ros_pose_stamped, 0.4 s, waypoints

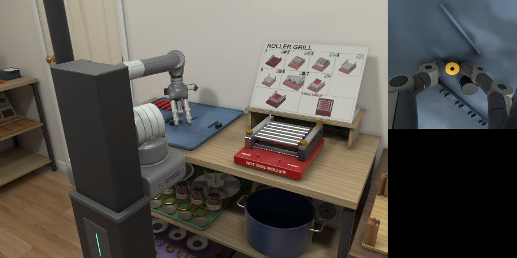R 584 306 28, 0 1 -100, -65 -76 -1, 23, tips 0 -24 176, 30 124 157, 0 22 178, -30 123 158. Base. Camera -592 -725 620, 72 58 -39, 61 -79 -5
pose: {position: {x: 0.5839, y: 0.3057, z: 0.0277}, orientation: {x: -0.937, y: 0.349, z: -0.001, w: 0.004}}
gripper: {position: 0.0227}
thumb: {thumb_x: 0.0000, thumb_y: -0.0239, thumb_z: 0.1761}
index: {index_x: 0.0303, index_y: 0.1244, index_z: 0.1573}
middle: {middle_x: 0.0000, middle_y: 0.0222, middle_z: 0.1781}
ring: {ring_x: -0.0303, ring_y: 0.1232, ring_z: 0.1584}
base: {forward: 0.0000, left: 0.0000, turn_left: 0.000}

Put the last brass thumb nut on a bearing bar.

pose: {position: {x: 0.5837, y: 0.3051, z: 0.0264}, orientation: {x: -0.937, y: 0.349, z: 0.000, w: 0.001}}
gripper: {position: 0.0047}
thumb: {thumb_x: 0.0000, thumb_y: -0.0126, thumb_z: 0.1718}
index: {index_x: 0.0303, index_y: 0.1151, index_z: 0.1656}
middle: {middle_x: 0.0000, middle_y: 0.0047, middle_z: 0.1717}
ring: {ring_x: -0.0303, ring_y: 0.1141, ring_z: 0.1655}
